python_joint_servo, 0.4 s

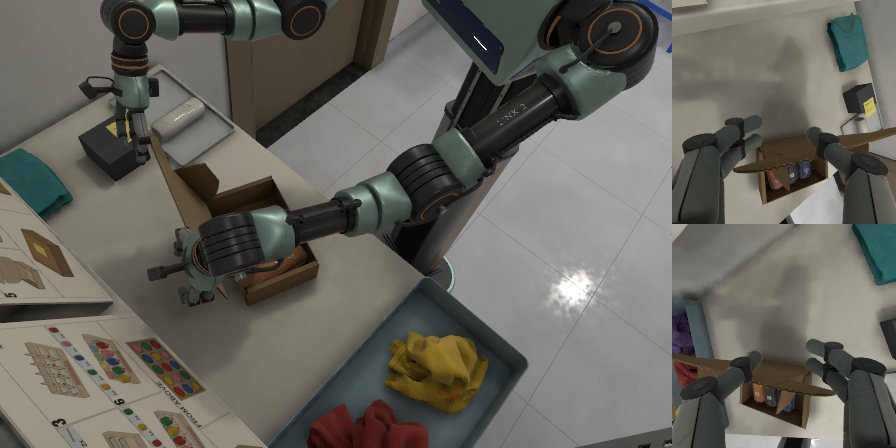R joints 46 0 60 22 -89 91, 700 -147 304, 26 38 -89, 8 -93 -37, 48, tips 0 -33 146, 12 32 147, -12 32 147. L joints 49 -1 54 22 -88 88, 707 131 304, 24 -40 -89, -13 -92 37, 49, tips 0 34 146, 12 -32 147, -12 -32 147. Torso joints 912. Base. Camera 738 513 1080, -34 -39 -86, -87 48 12
right.servo_j([0.802, -0.005, 1.039, 0.380, -1.554, 1.588])
right.gripper.move(0.048)
right.move_thumb(0.000, -0.033, 0.146)
right.move_index(0.012, 0.032, 0.147)
right.move_middle(-0.012, 0.032, 0.147)
left.servo_j([0.852, -0.026, 0.946, 0.386, -1.530, 1.539])
left.gripper.move(0.049)
left.move_thumb(0.000, 0.034, 0.146)
left.move_index(0.012, -0.032, 0.147)
left.move_middle(-0.012, -0.032, 0.147)
torso.move(0.912)
base.move(0.000, 0.000, 0.000)

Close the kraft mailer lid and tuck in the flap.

right.servo_j([0.638, -0.013, 1.307, 0.372, -1.675, 1.645])
left.servo_j([0.677, -0.036, 1.241, 0.358, -1.667, 1.598])
left.gripper.move(0.048)
